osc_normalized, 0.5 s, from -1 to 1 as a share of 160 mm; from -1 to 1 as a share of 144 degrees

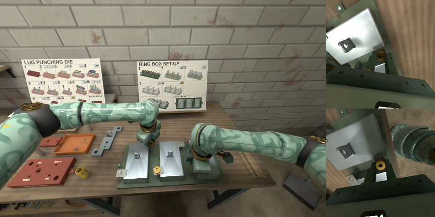R 321 -140 88, 0 0 -100, -99 11 0, 24. L 441 40 90, 1 0 -100, 79 -61 0, 24. Base. Camera 139 -4 571, 75 -4 -66, -5 -100 0

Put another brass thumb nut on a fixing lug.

[0.000, 0.000, -0.002, 0.000, 0.000, -0.328, 1.00, -0.004, 0.000, -0.001, 0.001, 0.001, -0.392, 1.00, 0.000, 0.000, 0.000]
